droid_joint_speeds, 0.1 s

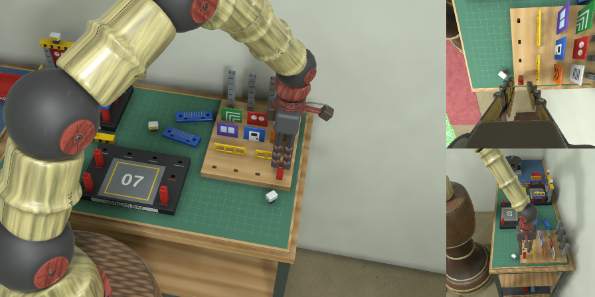R joints 36 25 33 84 1 38 -125, 532 -353 122, 0 0 -100, 100 -3 0, 30. Torso joints 289. Base. Camera -284 -338 1094, 64 10 -76, 16 -99 1

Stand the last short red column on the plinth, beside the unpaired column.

[-0.01, 0.06, 0.02, -0.03, 0.00, -0.05, 0.01, 0.77, 0.000, 0.000, 0.000, 0.00]
